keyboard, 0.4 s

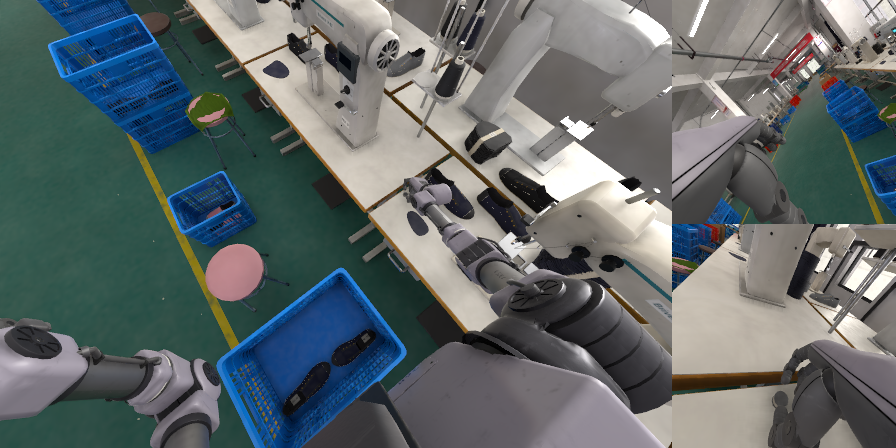R 321 906 500, -18 98 2, 0 -2 100, 16, tips 15 25 109, 23 67 110, 5 43 74, -11 40 66, -27 38 59. L -495 350 5, -42 88 21, 73 46 -51, 96, tips 15 12 123, 26 -105 124, 5 -106 125, -16 -106 122, -40 -102 103. Base. Head -35 69. Camera 925, 0 93 36, 100 0 0

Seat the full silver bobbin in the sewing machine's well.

R> d3 f15 w2
